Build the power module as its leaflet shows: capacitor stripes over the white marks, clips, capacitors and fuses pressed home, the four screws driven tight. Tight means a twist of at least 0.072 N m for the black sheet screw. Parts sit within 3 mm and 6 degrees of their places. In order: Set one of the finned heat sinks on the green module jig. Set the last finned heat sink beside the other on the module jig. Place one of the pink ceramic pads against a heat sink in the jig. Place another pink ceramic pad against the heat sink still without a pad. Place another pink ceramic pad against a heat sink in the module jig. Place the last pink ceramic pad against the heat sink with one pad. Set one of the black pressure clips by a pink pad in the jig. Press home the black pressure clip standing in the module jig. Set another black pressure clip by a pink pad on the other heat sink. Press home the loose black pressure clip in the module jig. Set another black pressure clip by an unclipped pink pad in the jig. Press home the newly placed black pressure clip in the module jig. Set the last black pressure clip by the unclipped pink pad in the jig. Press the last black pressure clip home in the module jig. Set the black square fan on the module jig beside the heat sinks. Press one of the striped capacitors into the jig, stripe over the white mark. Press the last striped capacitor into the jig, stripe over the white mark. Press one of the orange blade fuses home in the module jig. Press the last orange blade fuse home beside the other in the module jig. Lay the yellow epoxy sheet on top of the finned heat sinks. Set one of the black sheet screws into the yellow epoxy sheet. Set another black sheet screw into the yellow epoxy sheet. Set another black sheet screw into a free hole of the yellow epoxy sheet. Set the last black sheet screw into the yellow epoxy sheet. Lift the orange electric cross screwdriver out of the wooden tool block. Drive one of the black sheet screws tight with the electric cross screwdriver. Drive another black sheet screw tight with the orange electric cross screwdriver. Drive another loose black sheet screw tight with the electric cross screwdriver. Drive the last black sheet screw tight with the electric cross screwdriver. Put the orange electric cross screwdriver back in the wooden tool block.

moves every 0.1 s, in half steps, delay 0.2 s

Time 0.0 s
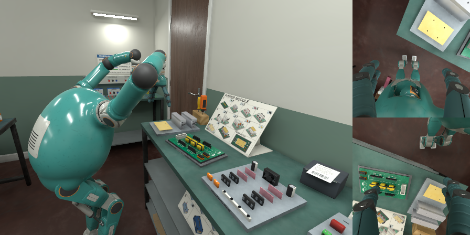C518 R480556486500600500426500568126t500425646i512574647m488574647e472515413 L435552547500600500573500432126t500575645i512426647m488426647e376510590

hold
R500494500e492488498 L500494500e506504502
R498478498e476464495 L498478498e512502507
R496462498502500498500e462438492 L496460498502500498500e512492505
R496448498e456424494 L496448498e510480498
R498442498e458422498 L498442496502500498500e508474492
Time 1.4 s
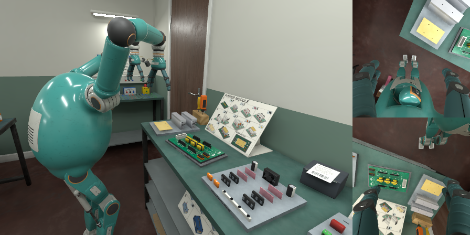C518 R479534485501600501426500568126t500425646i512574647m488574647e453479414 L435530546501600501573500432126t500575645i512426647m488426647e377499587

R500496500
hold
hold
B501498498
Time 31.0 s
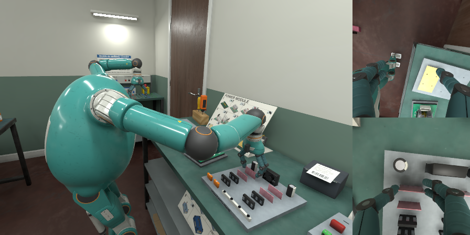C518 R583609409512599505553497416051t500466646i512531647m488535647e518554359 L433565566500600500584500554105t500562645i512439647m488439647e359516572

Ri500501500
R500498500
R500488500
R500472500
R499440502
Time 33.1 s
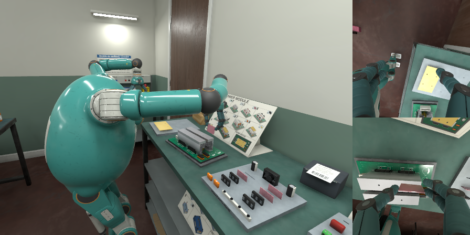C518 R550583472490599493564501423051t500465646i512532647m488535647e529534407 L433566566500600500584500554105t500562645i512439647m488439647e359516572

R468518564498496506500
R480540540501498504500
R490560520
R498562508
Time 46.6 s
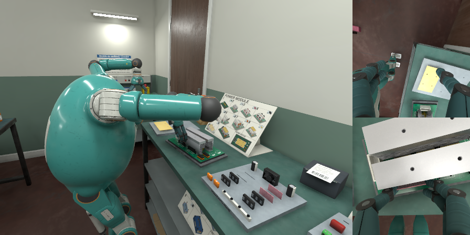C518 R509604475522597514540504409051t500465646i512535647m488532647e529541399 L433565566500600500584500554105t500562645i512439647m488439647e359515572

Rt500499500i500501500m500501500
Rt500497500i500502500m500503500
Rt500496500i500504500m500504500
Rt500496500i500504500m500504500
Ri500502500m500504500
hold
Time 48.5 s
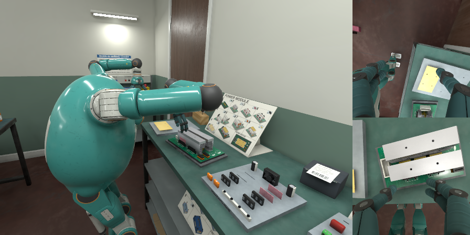C518 R510586472522597514540504409061t500461646i512539647m488538647e529529396 L433565567500600500584500554105t500562645i512439647m488439647e359516572

R573514424497496503500
R582518416497496503500
R583520412498496501500e464494404
R583518412498496501500
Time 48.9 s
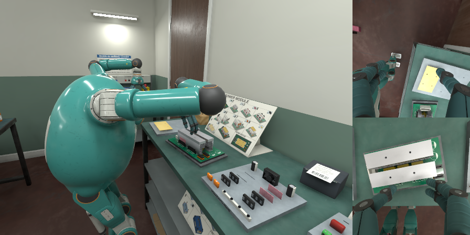C518 R523585459520597512542503410061t500461646i512539647m488538647e526529378 L433566567500600500584500554105t500562645i512439647m488439647e359516572

R583518412496496501500
R585520413496496501500
R585518413498496501500
R585518413498496501500
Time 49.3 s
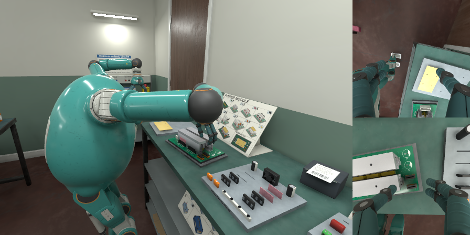C518 R539589441518598511545502411061t500461646i512539647m488538647e518528359 L433565566500600500584500554105t500562645i512439647m488439647e359515572

R585518413496496501500
R583518412496494501500
R585518413498494501500
R585518413498496501500e499504498
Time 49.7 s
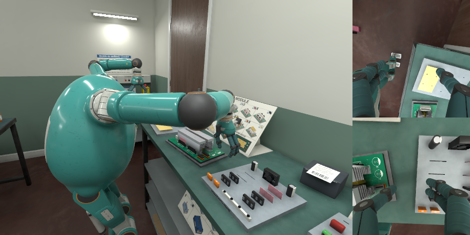C518 R560594419516598508548500412061t500461646i512539647m488538647e512529350 L433565566500600500584500554105t500562645i512439647m488439647e359515572

R585518413496496501500
R582518414496496499500
R573518424496496499500
R566514434496496501500
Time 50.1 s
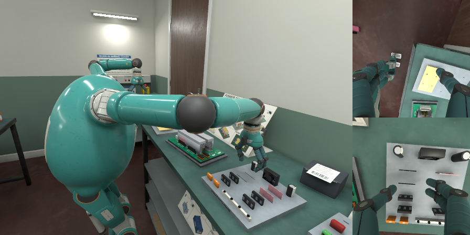C518 R576597401514599507551499414061t500461646i512539647m488538647e512531349 L433565566500600500584500554105t500562645i512439647m488439647e359515572

R551510449
R536508463498498499500
R520504481
hold
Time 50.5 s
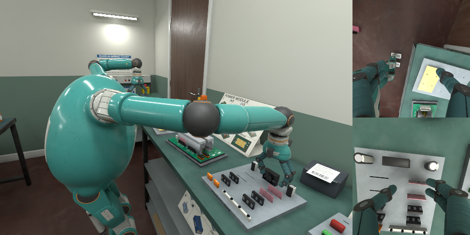C518 R593601384512599505553498416061t500461646i512539647m488538647e516535354 L433565566500600500584500554105t500562645i512439647m488439647e359515572

hold
hold
R500516500t500499500i500501500m500502500
R499530498
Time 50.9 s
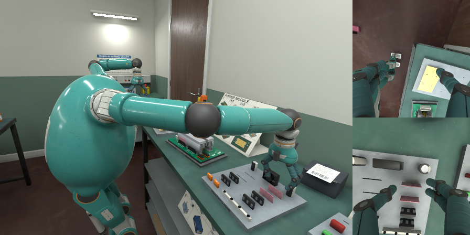C518 R595601381512599505554497416061t500461646i512539647m488538647e517536356 L433565566500600500584500554105t500562645i512439647m488439647e359515572

R499534498
R498530499498502499500
R500524500
R498518499
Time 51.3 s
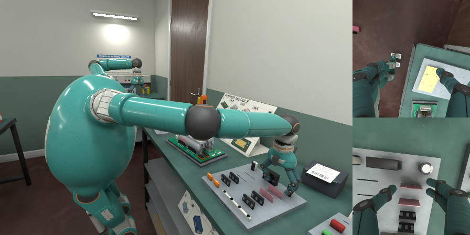C518 R595606381512599504554497416062t500460646i512539647m488539647e517538356 L433566567500600500584500554105t500562645i512439647m488439647e359515572

R498510499
hold
hold
Rt500504500i500496500m500496500
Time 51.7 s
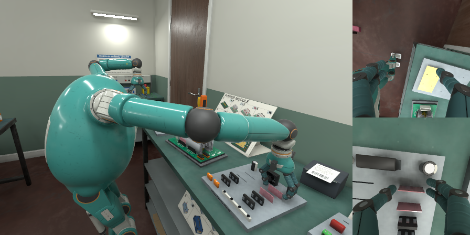C518 R595611381513599503553496415063t500460646i512539647m488539647e517540356 L433565566500600500584500554105t500562645i512439647m488439647e359515572

Rt500505500i500495500m500495500
Rt500505500m500495500
Rt500502500i500498500m500499500
Rt500506499i500495499m500496500
hold
Rt500506499m500495499
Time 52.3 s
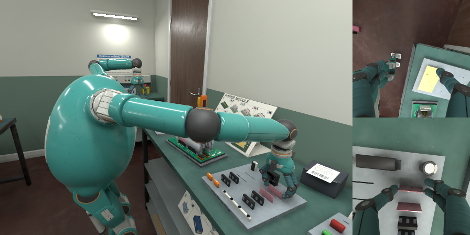C518 R595610381513599503553496415054t500464646i512535647m488535647e517540356 L433565566500600500584500554105t500562645i512439647m488439647e359515572

R500492500i500497499m500494499
R500484500t500503500i500499500m500495500
Rt500502500m500496500
R500496500i500501501
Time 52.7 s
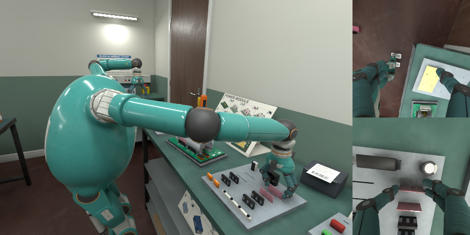C518 R595610381513599503553496415050t500467645i512531646m488535647e517540356 L433566566500600500584500554105t500562645i512439647m488439647e359515572

Rt500501499m500497499
Ri500501500
R500498500t500501500i500501500
R500488500
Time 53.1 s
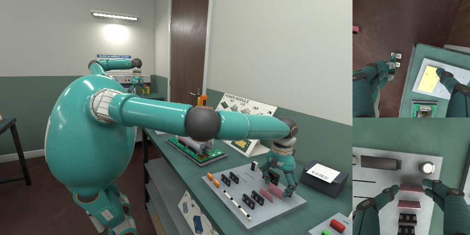C518 R595608381513599503553496415050t500466646i512531647m488535647e517539355 L433565566500600500584500554105t500562645i512439647m488439647e359515572

R499474502t500504500i500499500m500495500
R495460509
R492450520499498502500
R483456537499498504500m500496500
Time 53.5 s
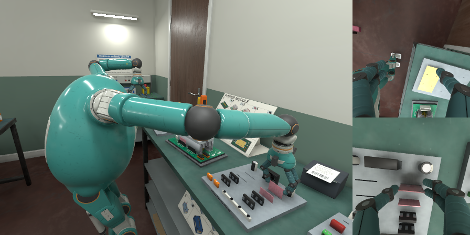C518 R595605381513599503553496415051t500465646i512532647m488535646e517538355 L433565566500600500584500554105t500562645i512439647m488439647e359515572

R474470557498496506500t500502500i500501500
R464478577495496509500m500497500
R457478594495494509500t500501500m500497499
R454478603495494509500e518486537
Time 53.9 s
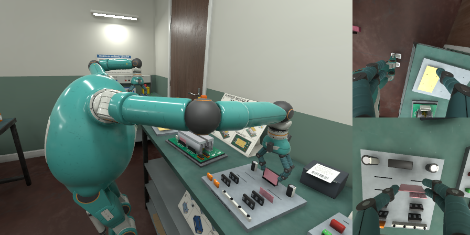C518 R591596389510599503555497416050t500466646i512531647m488535647e517534356 L433565566500600500584500554105t500562645i512439647m488439647e359515572

R450476608495494511500i500501500
R450476610497494511500
R450478608497494511500m500498500
R452476609495494511500
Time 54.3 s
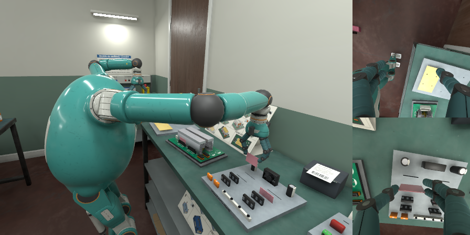C518 R581591411504600499558497419051t500465646i512532647m488535647e521531364 L433565566500600500584500554105t500562645i512439647m488439647e359515572

R452476609495494511500
R450478608495494509500m500497500
R450478608497494510500
R450476608497494511500
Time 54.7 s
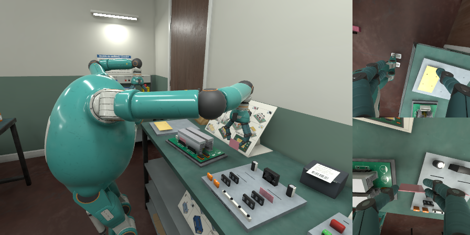C518 R570586436496600496562499422051t500466646i512532647m488535647e526531379 L433565566500600500584500554105t500562645i512439647m488439647e359515572

R454476605495494511500
R456482595495494509500
R462490583498494508500
R472510565
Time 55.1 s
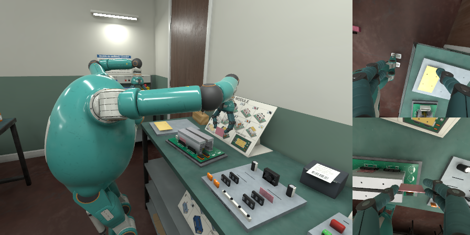C518 R559581459488599492565501424051t500465646i512532647m488535647e529530400 L433565566500600500584500554105t500562645i512439647m488439647e359515572

R480532546499498502500
R489556524
R497570510
R499566502
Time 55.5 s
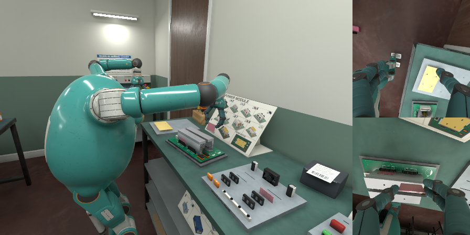C518 R552583474485598490568503426051t500465646i512532647m488535647e527531414 L433565567500600500584500554105t500562645i512439647m488439647e359515572

R500550500
R500528500
hold
hold
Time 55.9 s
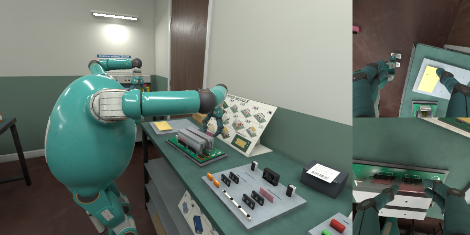C518 R552596475485598490568503427051t500465646i512532647m488535647e528538414 L433565566500600500584500554105t500562645i512439647m488439647e359515572

hold
R495502494494502506500
R490506491489502509500
R490510493492500506500
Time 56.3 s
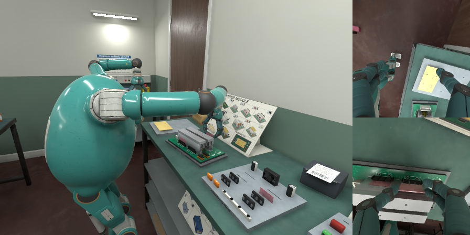C518 R552598476485598490568503427051t500465646i512532647m488535647e528539414 L433565566500600500584500554105t500562645i512439647m488439647e359515572

R493510496
R497512497499500502500
R501512498
R500514500
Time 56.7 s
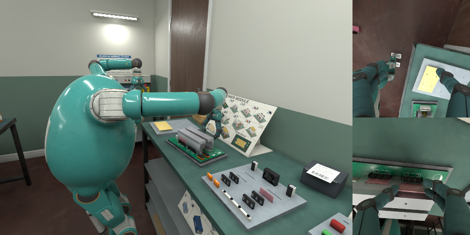C518 R550599474480597485567502426051t500465646i512532647m488535647e527540416 L433566567500600500584500554105t500562645i512439647m488439647e359515572

R500514500
R498514499
R501512498
R501508498
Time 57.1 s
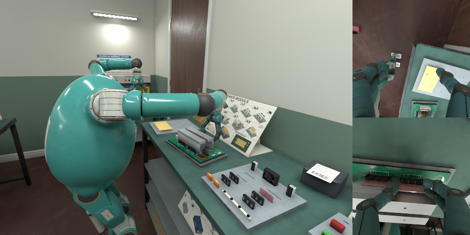C518 R550602474480597485567502426051t500465646i512532647m488535647e527541416 L433566567500600500584500554105t500562645i512439647m488439647e359515572

hold
hold
Rt500501500m500499500
Rt500501500m500500501
Rt500498500i500502500m500502500
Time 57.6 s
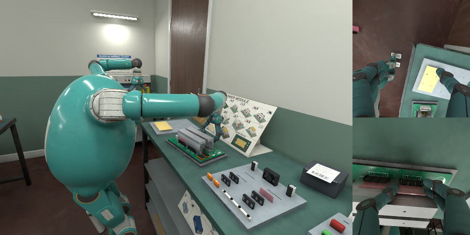C518 R550604473480597485567502426051t500465646i512532647m488535647e527542416 L433566567500600500584500554105t500562645i512439647m488439647e359515572

Rt500497500i500503500m500503500
Rt500496500i500505500m500504499
Rt500496500m500502500
Rt500498500m500501500
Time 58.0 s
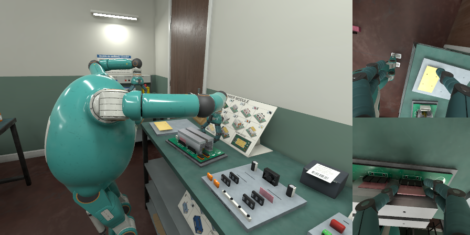C518 R550604473480597485567502426055t500463646i512534646m488537647e527542416 L433566566500600500584500554105t500562645i512439647m488439647e359515572

Ri500502500
R501496502
R505488506
R506486506
hold
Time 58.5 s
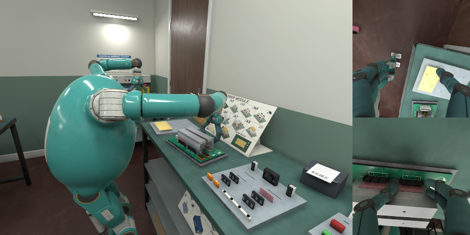C518 R550604474480597485567502426060t500461646i512537646m488539647e527542416 L433565566500600500584500554105t500562645i512439647m488439647e359515572

hold
hold
R500480500t500498499i500502500m500501499
R501458498
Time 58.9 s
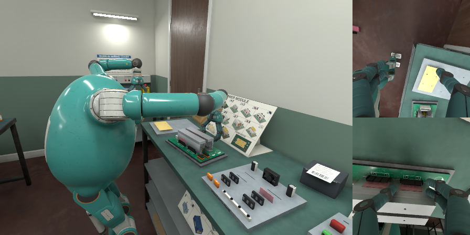C518 R551602474480597485567502426060t500461646i512538646m488539647e527541417 L433565567500600500584500554105t500562645i512439647m488439647e359515572

R502440494t500498500i500502500m500501500
R504438487m500501500
R510452467500502500500
R516478448501506498500e509480450
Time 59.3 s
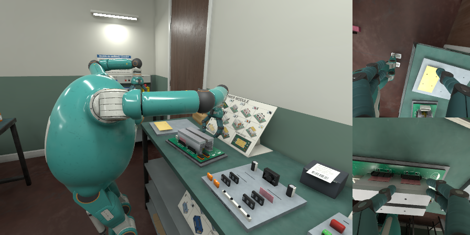C518 R551594474480597485567502426063t500459645i512539646m488539646e527537417 L433565567500600500584500554105t500562645i512439647m488439647e359515572

R525498426499512498500
R530508407499514498500
R534518393499516496500
R537518386499516496500
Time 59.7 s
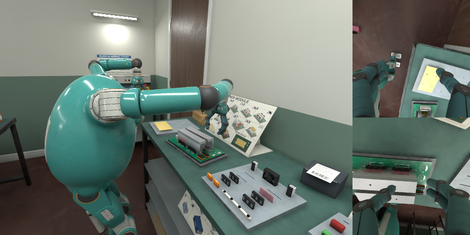C518 R554587463481597486563501423064t500458646i512540646m488540646e529533406 L433566567500600500584500554105t500562645i512439647m488439647e359515572

R538518382501518496500
R537520384501518496500
R537520384499516496500
R539518384499518496500
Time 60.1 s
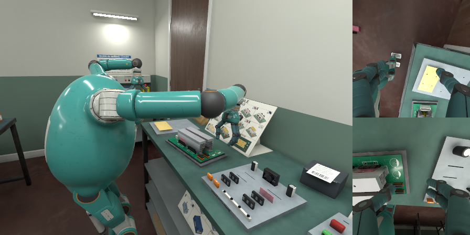C518 R562591438482598488553500415064t500459646i512540646m488540646e528533385 L433565566500600500584500554105t500562645i512439647m488439647e359515572

R539518384499518496500
R537520384499516496500
R537520384499516496500
R537518386499518496500
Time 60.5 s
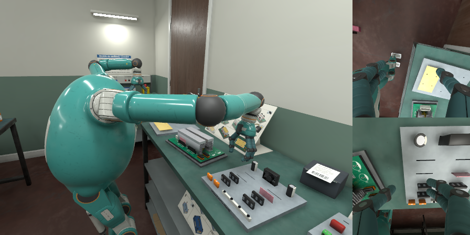C518 R570595415483598490543498410064t500459646i512540646m488540646e523534369 L433565567500600500584500554105t500562645i512439647m488439647e359515572

R533516397499516496500
R531514411499514496500
R523512430499510496500
R515508450499506498500
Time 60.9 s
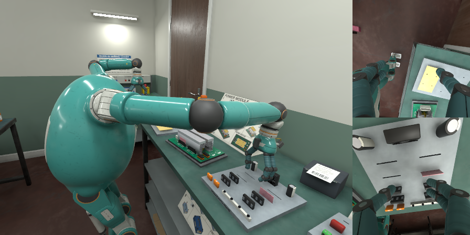C518 R578600387485599492529497404064t500459646i512540646m488540646e519535360 L433565566500600500584500554105t500562645i512439647m488439647e359515572

R508504473499504498500
hold
hold
hold
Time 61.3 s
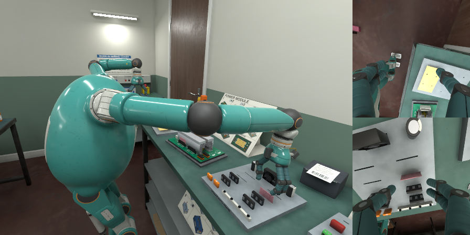C518 R582602375487599493523496403064t500459646i512540646m488540646e518536358 L433565566500600500584500554105t500562645i512439647m488439647e359515572

hold
hold
R500516500t500501500e503498503
R500530500
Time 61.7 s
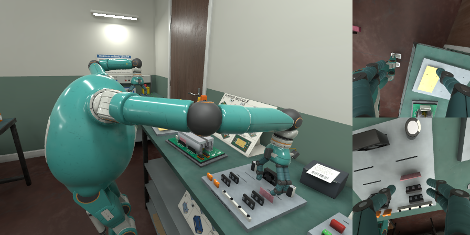C518 R582601375487599493523496403064t500459646i512540646m488540646e518536358 L433565566500600500584500554105t500562645i512439647m488439647e359515572

R502532501501500502500
R500530500
R499524502
R500516500
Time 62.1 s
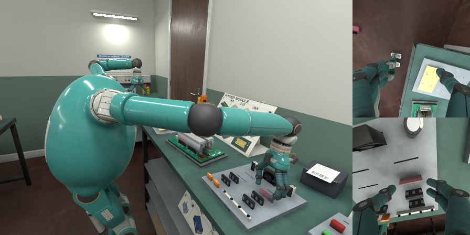C518 R582607375486599493524496403064t500459646i512540646m488540646e519537359 L433565566500600500584500554105t500562645i512439647m488439647e359515572

R501510498
hold
hold
hold
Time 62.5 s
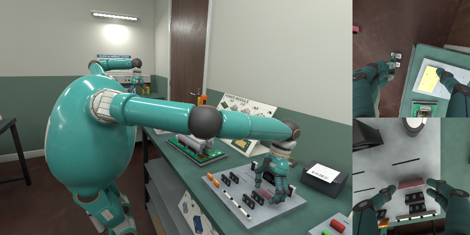C518 R582610375486599493523496403064t500459646i512540646m488540646e519539360 L433565566500600500584500554105t500562645i512439647m488439647e359515572

Rt500505500i500495500m500495500
R498498501
Rt500505500i500495500m500495500
Rt500502500i500499500m500499500
Rt500505499i500496500m500496500
Rt500506499
